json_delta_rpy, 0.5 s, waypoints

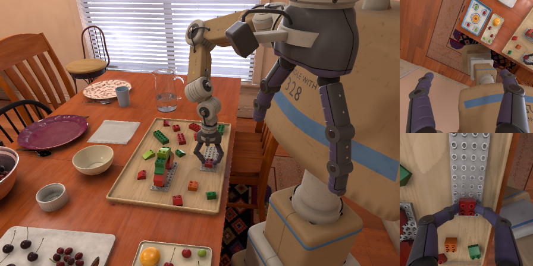R 169 -381 34, 0 -1 -100, -87 50 0, 25, tips 0 -20 145, 0 21 146. L 280 163 513, 0 0 -100, 0 -100 0, 126, tips 0 75 146, 0 -74 147. Base. Camera 468 371 695, -28 -79 -55, -94 34 -1

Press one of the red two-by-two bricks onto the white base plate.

{"right": {"position": {"x": -0.3, "y": -0.1, "z": -7.4}, "rotation": {"roll": 0.0, "pitch": 0.1, "yaw": -0.1}, "grip": 0.08, "thumb": {"thumb_x": 0.0, "thumb_y": 14.0, "thumb_z": -5.3}, "index": {"index_x": 0.0, "index_y": -21.2, "index_z": -7.8}}, "left": {"position": {"x": 0.0, "y": 0.4, "z": -0.1}, "rotation": {"roll": 0.0, "pitch": -0.1, "yaw": 0.0}}, "base": {"forward": 0.1, "left": 0.0, "turn_left": 0.0}}
